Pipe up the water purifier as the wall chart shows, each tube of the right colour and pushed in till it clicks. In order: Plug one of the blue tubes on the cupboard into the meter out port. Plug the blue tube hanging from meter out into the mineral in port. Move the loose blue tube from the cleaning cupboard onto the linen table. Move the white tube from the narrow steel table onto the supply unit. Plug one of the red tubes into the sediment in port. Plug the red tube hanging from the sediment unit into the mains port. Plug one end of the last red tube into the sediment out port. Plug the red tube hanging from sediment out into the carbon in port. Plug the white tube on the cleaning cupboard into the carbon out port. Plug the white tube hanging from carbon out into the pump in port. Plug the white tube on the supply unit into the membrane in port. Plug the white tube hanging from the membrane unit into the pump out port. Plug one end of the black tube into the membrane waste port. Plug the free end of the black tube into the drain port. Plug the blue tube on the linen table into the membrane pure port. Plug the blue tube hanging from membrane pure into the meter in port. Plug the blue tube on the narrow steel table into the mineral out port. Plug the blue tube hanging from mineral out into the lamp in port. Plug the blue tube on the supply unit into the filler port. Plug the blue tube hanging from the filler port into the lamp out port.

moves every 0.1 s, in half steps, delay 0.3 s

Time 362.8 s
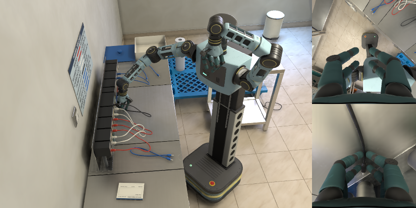C542 R417863643490599500438494422004t518492631i519512631m481514631r481486631e479776683 L556710542500600500435500576021t519519631i519481631m481481631r481519632e621693535

Rt500509495i500487494m500489496r500511496
Rt500514493i500480491m500482493r500518493
Rt500512495i500484493m500487495r500513495
Rt500509497i500490496m500493498r500506498
hold
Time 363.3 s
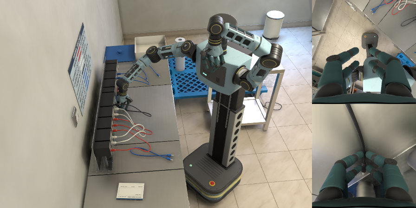C542 R417863643490599500438494422003t518492632i519511631m481511630r481488630e479776683 L556710542500600500435500576021t519519631i519481631m481481631r481519632e621693535

hold
hold
hold
hold
hold
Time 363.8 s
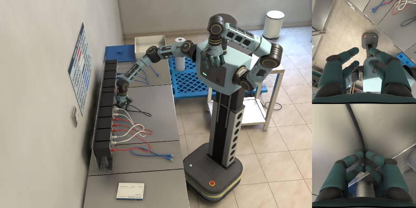C542 R417863643489599500438493422003t518492632i519512631m481510630r481490630e479776683 L556710542500600500435500576021t519519631i519481631m481481631r481519632e621693535

hold
hold
hold
hold
hold
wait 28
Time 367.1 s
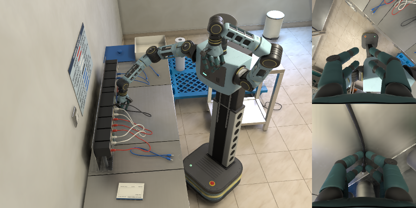C542 R417863643489599500438493422003t518492632i519511631m481511630r481489630e479776683 L556710542500600500435500576021t519519631i519481631m481481631r481519632e621693535

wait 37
R503508499
R514496499
R530486496
R556486494
R576490494498504499500
R585494512498514495500
R582496534499526490500i500489496
R574498552500532488500t500510496i500488496r500504499
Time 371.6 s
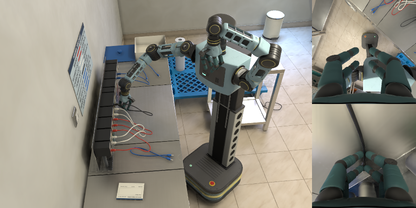C542 R423861642489599500438493422003t518492632i519511631m481507629r481493629e480774687 L555710542501600500435500576021t519519631i519481631m481481631r481519632e621693535

R568498558498534487500t500511495i500487495m500495498r500505498
R561498568498536487500
R552500572498534487500i500486494m500494497r500506498
R539508562499526490500t500509496i500489496m500498499r500502499
R528516545
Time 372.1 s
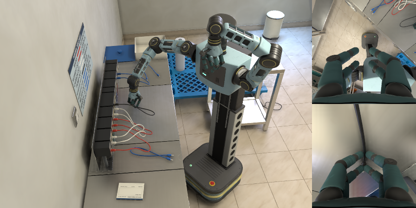C542 R440861650495600500423496436003t518492632i519511631m481506629r481493629e485767698 L555710542500600500435500576021t519519631i519481631m481481631r481519632e621693535

R516516525499506497500
hold
R505510507501502498500
hold
hold
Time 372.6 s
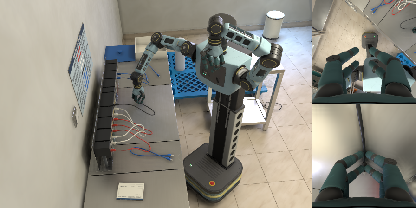C542 R446862660499600499414499448003t518492632i519511631m481508629r481494628e489760704 L556710542500600500435500576021t519519631i519481631m481481631r481519632e621693535

hold
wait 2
Rt500505497i500493497m500499500r500498501
Rt500495499i500502499m500506502r500491503
Rt500488499i500509500m500512503r500486503
R503510506t500487499i500510500m500513503r500485503
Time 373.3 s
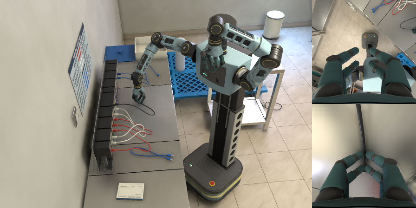C542 R446862660499600500414499449003t518492632i519511631m481508629r481494628e489760704 L556710542500600500435500576021t519519631i519481631m481481631r481519632e621693535

Rm500513503r500490501
Rt500496500i500505500m500507501r500496500
Rm500502500
Ri500501500
hold
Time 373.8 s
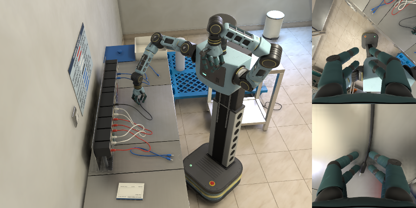C542 R447863661500600500414500449023t518480631i519519631m481520631r481480631e489761704 L555710542500600500435500576021t519519631i519481631m481481631r481519632e621693535

Rm500499500
hold
hold
hold
R502482496
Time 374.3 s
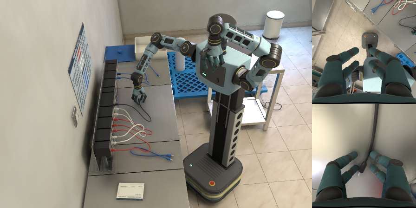C542 R447863661500600500414500449027t518479631i519521631m481522631r481479631e489761704 L555710542500600500435500576021t519519631i519481631m481481631r481519632e621693535

R499466493
R499460493
R502466496
R503478499
hold
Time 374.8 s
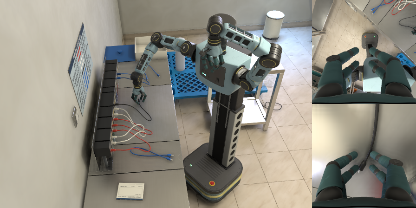C542 R446861661500600500414500449027t518479631i519521631m481521631r481479631e489759704 L555710542500600500435500576021t519519631i519481631m481481631r481519632e621693535

R503496499501500498500
hold
hold
hold
hold
